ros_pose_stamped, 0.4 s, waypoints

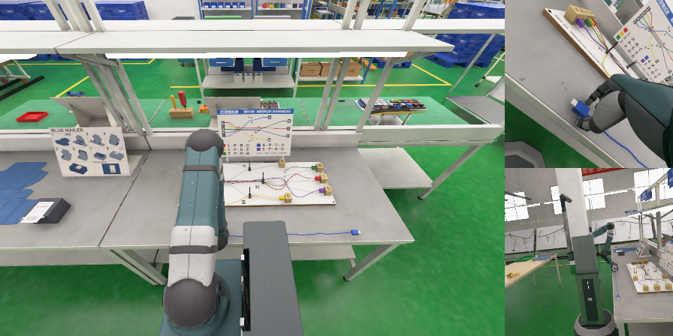R 68 -312 836, -2 0 -100, 1 -100 0, 18, tips 15 24 124, 15 71 125, 7 43 74. Base. Head -92 46. Camera -62 92 1709, -2 -70 -72, -100 3 0
pose: {position: {x: 0.0675, y: -0.3123, z: 0.8364}, orientation: {x: -1.000, y: -0.003, z: 0.010, w: 0.001}}
gripper: {position: 0.0184}
thumb: {thumb_x: 0.0153, thumb_y: 0.0236, thumb_z: 0.1241}
index: {index_x: 0.0152, index_y: 0.0707, index_z: 0.1249}
middle: {middle_x: 0.0067, middle_y: 0.0433, middle_z: 0.0736}
base: {forward: 0.0000, left: 0.0000, turn_left: 0.000}
head: {pan: -1.600, tilt: 0.798}

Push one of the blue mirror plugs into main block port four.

pose: {position: {x: 0.0676, y: -0.3123, z: 0.8364}, orientation: {x: -1.000, y: -0.003, z: 0.010, w: 0.002}}
gripper: {position: 0.0101}
thumb: {thumb_x: 0.0154, thumb_y: 0.0303, thumb_z: 0.1242}
index: {index_x: 0.0153, index_y: 0.0664, index_z: 0.1249}
middle: {middle_x: 0.0066, middle_y: 0.0432, middle_z: 0.0737}
base: {forward: 0.0001, left: 0.0000, turn_left: 0.000}
head: {pan: -1.598, tilt: 0.798}
